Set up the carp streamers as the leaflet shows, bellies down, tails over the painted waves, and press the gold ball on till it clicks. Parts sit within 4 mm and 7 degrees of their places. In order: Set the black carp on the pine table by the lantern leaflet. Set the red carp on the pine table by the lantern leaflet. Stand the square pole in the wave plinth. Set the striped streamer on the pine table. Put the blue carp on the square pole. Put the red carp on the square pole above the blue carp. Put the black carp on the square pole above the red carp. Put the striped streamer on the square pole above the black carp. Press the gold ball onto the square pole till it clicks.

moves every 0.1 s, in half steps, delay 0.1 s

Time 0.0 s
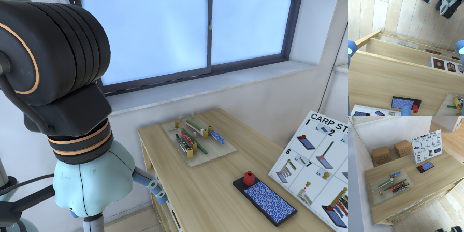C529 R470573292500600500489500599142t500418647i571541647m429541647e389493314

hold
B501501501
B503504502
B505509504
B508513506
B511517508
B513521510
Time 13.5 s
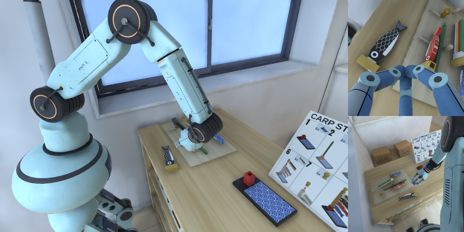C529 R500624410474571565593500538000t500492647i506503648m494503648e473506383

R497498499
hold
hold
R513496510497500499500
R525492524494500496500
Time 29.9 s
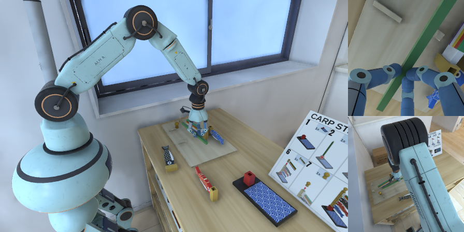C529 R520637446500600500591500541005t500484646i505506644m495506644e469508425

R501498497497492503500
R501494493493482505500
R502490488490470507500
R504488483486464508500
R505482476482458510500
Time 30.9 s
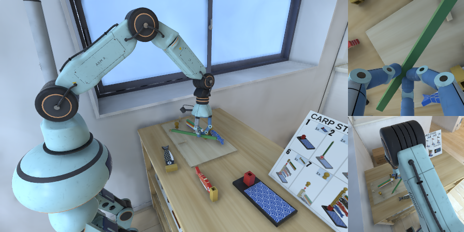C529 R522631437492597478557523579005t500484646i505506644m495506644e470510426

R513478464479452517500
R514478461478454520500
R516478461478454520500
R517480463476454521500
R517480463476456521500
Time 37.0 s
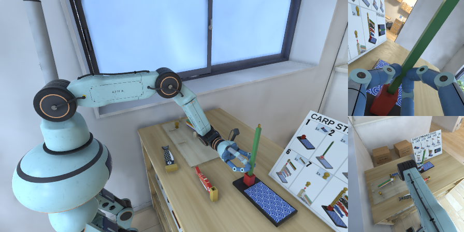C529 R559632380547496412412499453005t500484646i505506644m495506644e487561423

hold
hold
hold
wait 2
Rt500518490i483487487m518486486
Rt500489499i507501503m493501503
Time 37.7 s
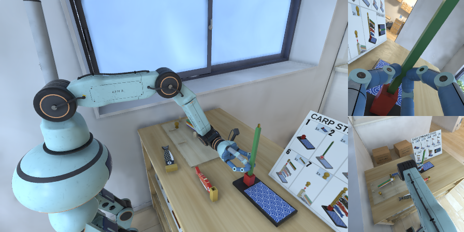C529 R559632380547496412412499453005t500484646i505506644m495506644e487560423

Rt500492497
Rt500492497m494501502
Rt500487499i506501502m494501501
Rt500486502i506500502m493500501
Rt500491503m493500501
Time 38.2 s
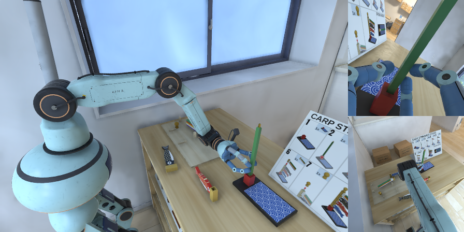C529 R559632380547496412412499453023t500470643i513507647m488507647e487560423

Ri502499501m496499501
Ri498498500m501498500
Ri494497498m506498499
Ri491497496m510498497
Ri490497495m513498496
R499500503i492498495m511498496
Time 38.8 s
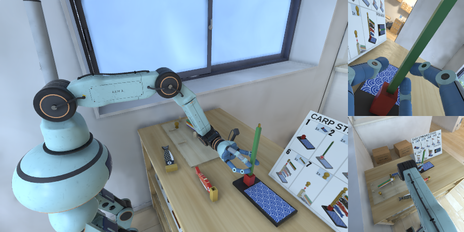C529 R559632380547496412412499453028t500464646i513507648m486507647e487560423

R490502522i497499497m506498498
R478498542i501500500m499499500
R470478552498502501500t500499500i503501501m495500501
R471468538497504503500i503501502m494501501
R485480517i503501502m496501501
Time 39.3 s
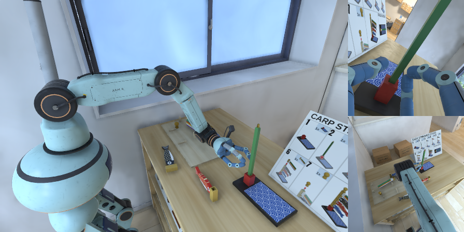C529 R556631386547496412412499453021t500464646i508506644m494505645e485558428

Rt500499501
R500500500m499501501
hold
R500500500
hold
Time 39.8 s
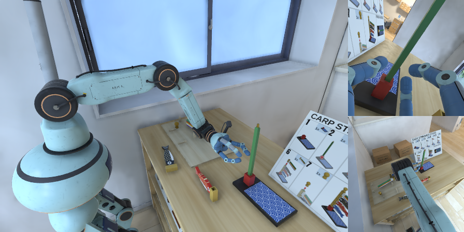C529 R553628390546496411411497454027t500462647i511507646m489507647e484555430

R500500500
R495498515508500503500
R491494536516502506500
R487488562524502510500
R482484586530504514500
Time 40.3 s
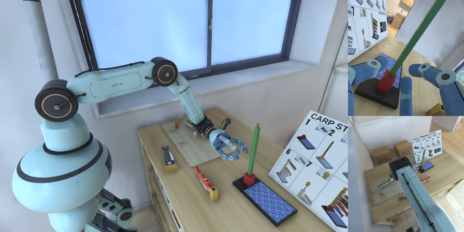C529 R552627395545504411411497455027t500462647i511507646m489507647e483552432

R476480608535504516500
R471480621537504515500
R471480627537504515500
R472482629537504515500
R472482629537504517500
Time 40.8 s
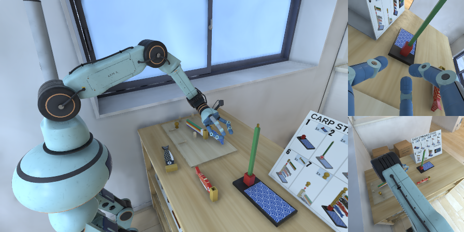C529 R545623422541534415410499456027t500462647i511507646m489507647e474536444

R470484630537504517500
R471488627537504517500
R472490629537506517500
R475496615535504516500
R479504600534504514500
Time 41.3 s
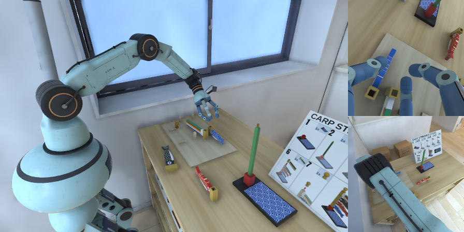C529 R536620461529568433408500460027t500462647i511507646m489507647e465530453

R486514571527504513500
R494524542521502509500
R498522520513502505500
hold
hold
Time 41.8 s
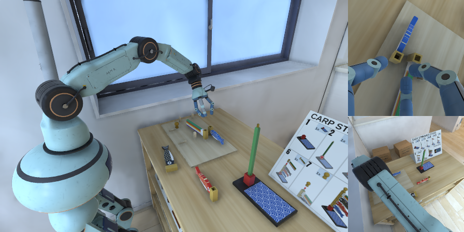C529 R533625475522582447407500462027t500462647i511507646m489507647e464533456

hold
hold
Rt500504500
hold
hold
hold
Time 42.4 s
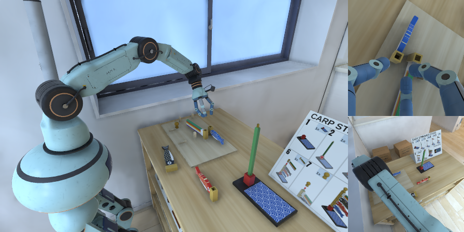C529 R533625475522582447407500462025t500466647i511507646m489507647e464533455

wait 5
R500500500501510497500t500504500i515508500m485508500
R500500500502520495500
R498500501505530491500
R498500501506538489500
R497498503505546487500m498501500
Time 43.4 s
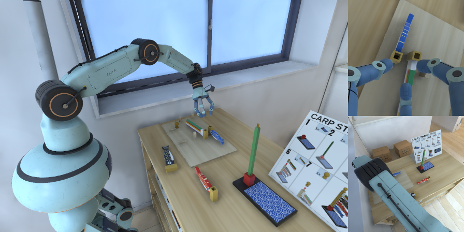C529 R533625475518582446403504475041t500470647i524514646m476514647e465536456

R496496502507550486500
R496496502507552486500
R494496502507554486500
R494498502507554486500
R494498502507552486500
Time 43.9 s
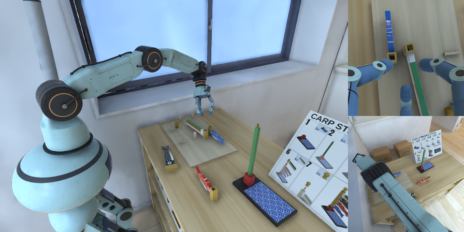C529 R532624476503584447404518522044t500470647i526515647m474515647e468544455

R494496500507554486500
R494496500507554486500
R494496500507554486500
R494496502509554485500
R496496502509554485500
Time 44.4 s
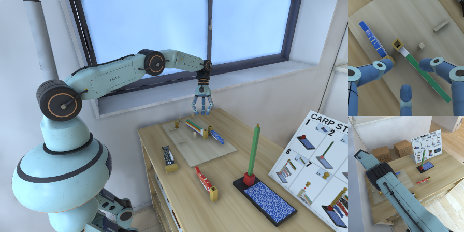C529 R530623476490588454430526566044t500470647i526515647m474515647e470546453

R494496500507552486500
R494498500507554486500
R494496502509554485500
R494498500509554485500
R492496501507554486500
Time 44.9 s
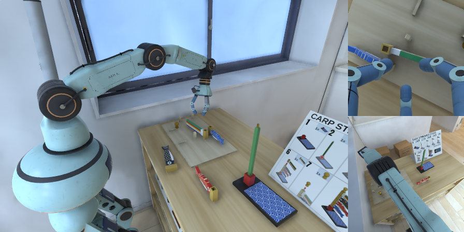C529 R528622477483593468475527593044t500470647i526515647m474515647e472538448

R492498501507554486500
R494498502506552484500
R494498500509552485500
R494500500509554485500
R492502501507554486500
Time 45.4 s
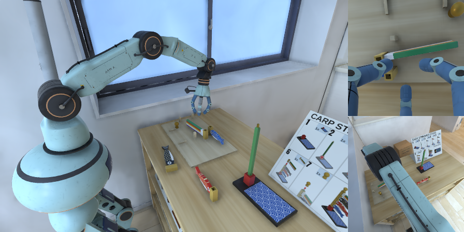C529 R526622478485597483526521594044t500470647i526515647m474515647e470526444

R492502501507554486500
R494504500508552484500
R494506500509550485500
R494508502508546488500
R496510502504540490500
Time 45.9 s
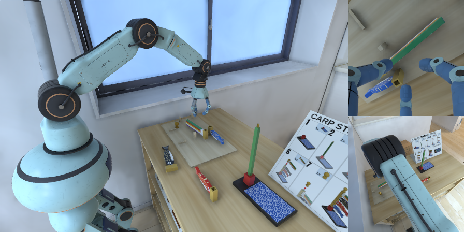C529 R524623478493600495567509574044t500470647i526515647m474515647e467516440

R496512502503530492500
R498514501504520494500
R497510499
hold
R500500500500500500500
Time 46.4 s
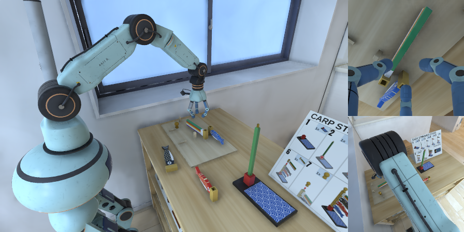C529 R523626479500600500586500551044t500470647i526515647m474515647e466513439

hold
R500504500
R498518496500502500500
R498536494
R498550494500502500500
R498556496
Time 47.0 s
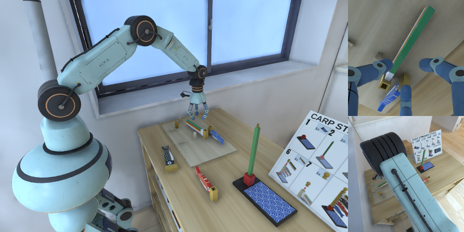C529 R523630478500600500586500550044t500470647i526515647m474515647e467515440

R499554498
R500548500499500498500
R500538500
R500528500
R500514500
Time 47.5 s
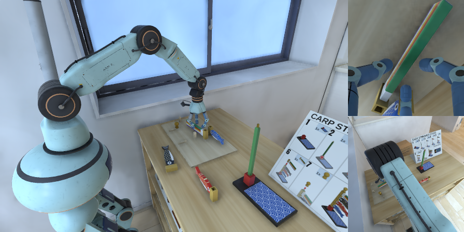C529 R523644478500600500587500550044t500470647i526515647m474515647e470523442

hold
hold
Rt500506500i496498500m505497500
hold
Rt500506500i496498500m505497500
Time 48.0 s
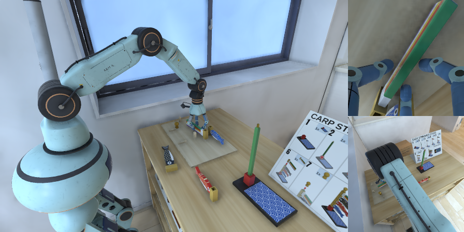C529 R523645478500600500587500550040t500473647i525514647m476514647e470524442

Rt500506500i496498500m505497500
Rt500506500i496498500m505497500
Rt500506500i496498500m505497500
R500502500t500506500i496498500m505497500
Rt500504500i496498500m505497500
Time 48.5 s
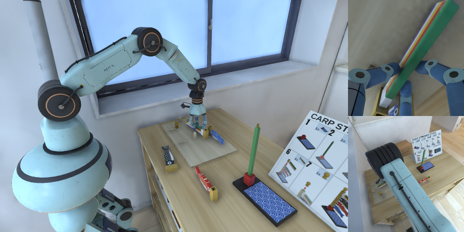C529 R523645478500600500587500550025t500481647i520511647m482510647e470524442

Rt500500499i496497500m500499499
R500500500i495497500
Ri495497500m499500499
Ri495497500
Ri495496499
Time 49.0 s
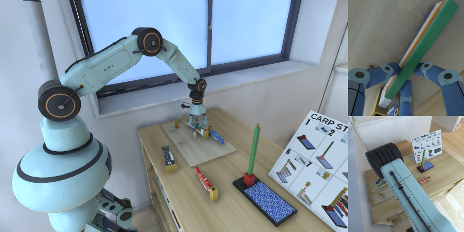C529 R523646478500600500587500550020t500481647i514509647m484509647e470524442

Ri494496499
Rt500506497i493495496m506497497
Rt500516492i483489488m518489490
Rt500525486i474483478m527484481
Rt500527484i475481477m524484481
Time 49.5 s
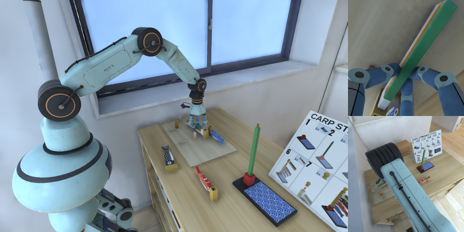C529 R523646478500600500587500550009t500482646i505507644m492507643e470524442

R500498500i480481481m522485482
R500492500i480480481
R500486500i481480481
R500480500i477482478
R500474500t500525485
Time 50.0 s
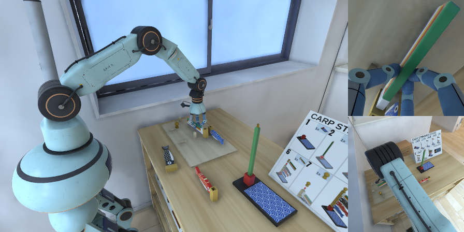C529 R523644478501600500587500550007t500483646i504507644m493507643e470523442

R500468500
R500464500
R500466500
R500472500
R500484500
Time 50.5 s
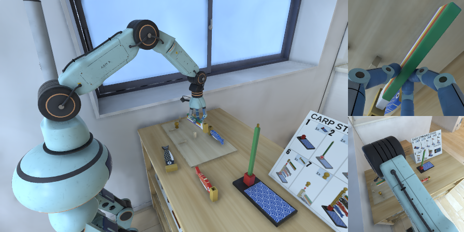C529 R523635478501600500587500550007t500483646i504507644m493507643e468518441

hold
hold
hold
R504492498501510502500
R508484499501522502500
R512472497501532502500
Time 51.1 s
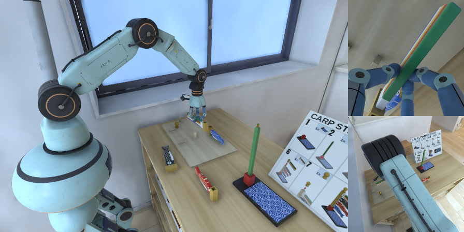C529 R523633478500600500588500548007t500483646i504507644m493507643e467517440

R516462496500540500500
R521454493501548502500
R527450493501552502500
R531450491501554502500
R529454492501554502500
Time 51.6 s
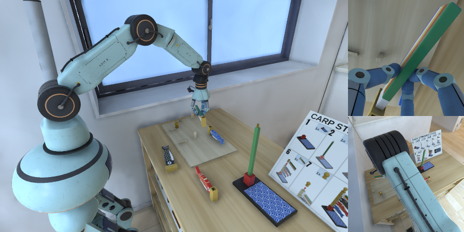C529 R528623476499600501600501510007t500483646i504507644m493507643e467513437

R531460491501556502500
R531464491501556502500
R531472491501556502500
R531480491501556502500
R529490492501556502500
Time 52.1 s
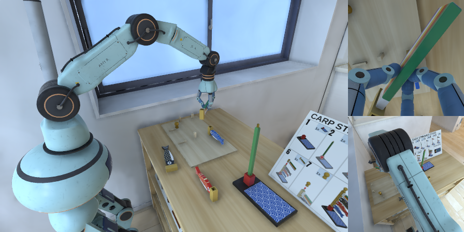C529 R536612474498600502591502459007t500483646i504507644m493507643e469514434

R527498493501552502500
R524506494501548502500
R519514494501540502500
R512518497500528500500
R507522497500520500500
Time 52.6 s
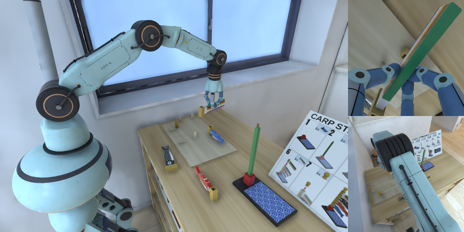C529 R543612472498600504563504423007t500483646i504507644m493507643e473519433

R504514498
R502506499500504500500
hold
hold
hold
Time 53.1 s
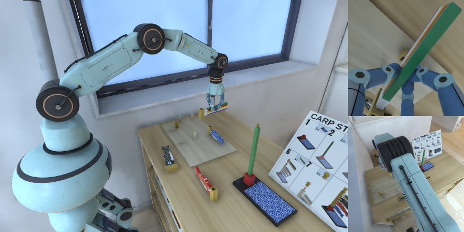C529 R544616472498600504555504417007t500483646i504507644m493507643e474521433

B500497500
B500493500
B500488500
B500483500
B500479500
B500475499
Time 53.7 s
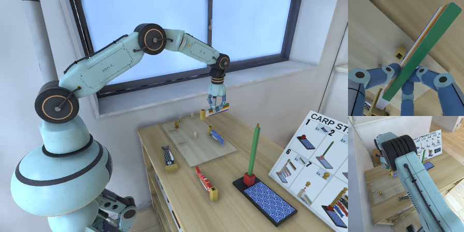C529 R546616468498600504555504417007t500483646i504507644m493507643e475521429

B500471499
B500468500
B500465500
B500464499
B500463499
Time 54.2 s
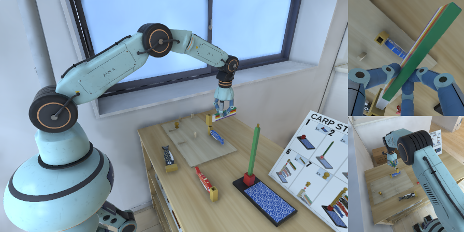C529 R552616453498600504555504417007t500483646i504507644m493507643e481521414

B501463500
B501463500
R500500500 B500464499
B500465499
B500468500
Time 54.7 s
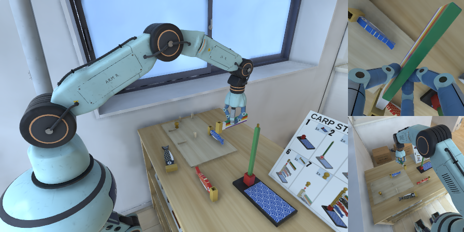C529 R560616434498600504555504417007t500483646i504507644m493507643e489521395

B500471500
B500475500
B500479500
B500483500
B500487499
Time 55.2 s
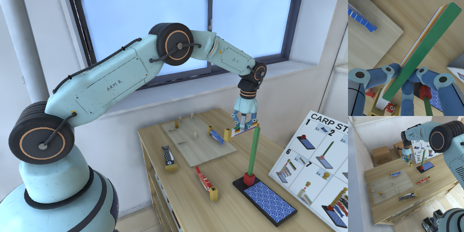C529 R565616420498600504555504417007t500483646i504507644m493507643e494521381

B500493499
hold
hold
hold
hold
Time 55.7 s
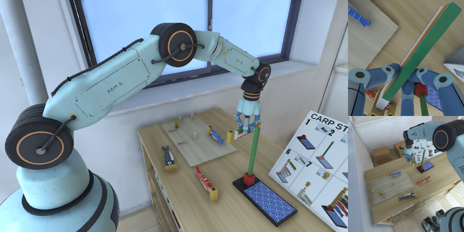C529 R567616416498600504555504416007t500483646i504507644m493507643e496521378

R500502500
R500520500
R498540501
R498558501
R501570502
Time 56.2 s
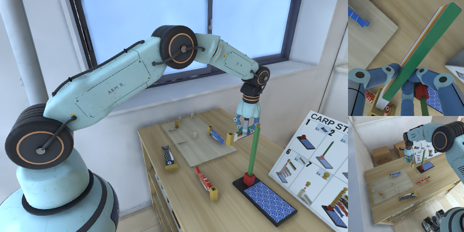C529 R566620416498600504555504416007t500483646i504507644m493507643e497523379

R501582502
R499584503
R498574501
R500560500501500497500
R500546500
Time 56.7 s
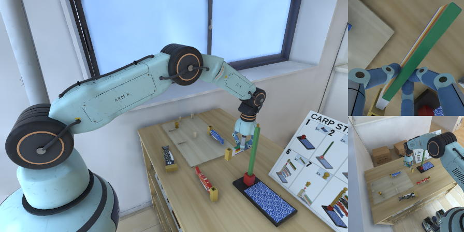C529 R566639417498600504555504416007t500483646i504507644m493507643e500535381

R499532498
R500516500
R500504500
hold
hold
